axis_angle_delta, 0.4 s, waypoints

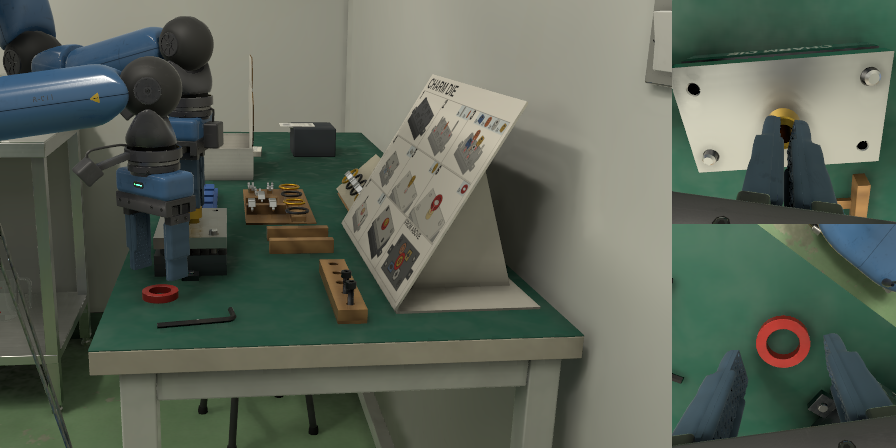R 385 -211 45, 1 0 -100, -71 70 -1, 60. L 420 -42 92, 1 1 -100, 25 97 1, 9. Base. Camera 489 -1188 361, 12 96 -26, 99 -12 2

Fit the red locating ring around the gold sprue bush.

right position: 0.1 0.0 -0.1; rotation: 0.27 0.96 0.00 0.1
left position: -0.1 0.1 -2.1; rotation: 0.34 0.94 0.00 0.2; gripper: 0.9
base: 0.0 0.0 0.0
